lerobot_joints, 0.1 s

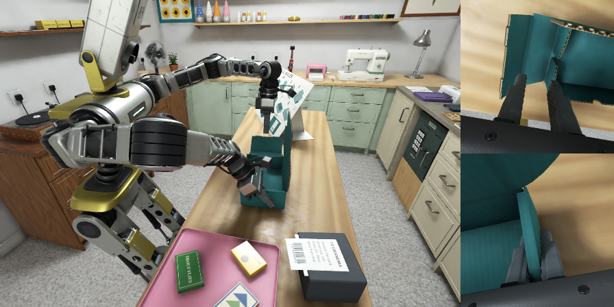R joints 106 26 -127 107 -129 60 -76, 533 -119 25, 63 -6 -78, -8 -100 1, 9. L joints 105 30 -98 75 -72 88 -142, 525 144 151, -1 -12 -99, -10 -99 12, 26. Torso joints 377. Base. Camera 465 -660 514, -9 86 -51, 100 9 -2
{"right_j1.pos": 106.3, "right_j2.pos": 25.8, "right_j3.pos": -126.7, "right_j4.pos": 106.8, "right_j5.pos": -128.9, "right_j6.pos": 59.6, "right_j7.pos": -76.4, "right_grip.pos": 9, "left_j1.pos": 105.4, "left_j2.pos": 30.3, "left_j3.pos": -98.4, "left_j4.pos": 74.9, "left_j5.pos": -71.6, "left_j6.pos": 88.4, "left_j7.pos": -141.5, "left_grip.pos": 24, "t1.pos": 376.8, "forward.pos": 0.0, "left.pos": 0.0, "turn_left.pos": 0.0}

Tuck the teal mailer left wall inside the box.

{"right_j1.pos": 105.2, "right_j2.pos": 25.5, "right_j3.pos": -127.3, "right_j4.pos": 106.6, "right_j5.pos": -131.3, "right_j6.pos": 59.9, "right_j7.pos": -74.7, "right_grip.pos": 7, "left_j1.pos": 100.9, "left_j2.pos": 39.7, "left_j3.pos": -97.8, "left_j4.pos": 74.6, "left_j5.pos": -68.1, "left_j6.pos": 84.0, "left_j7.pos": -151.7, "left_grip.pos": 4, "t1.pos": 376.8, "forward.pos": 0.0, "left.pos": 0.0, "turn_left.pos": 0.0}
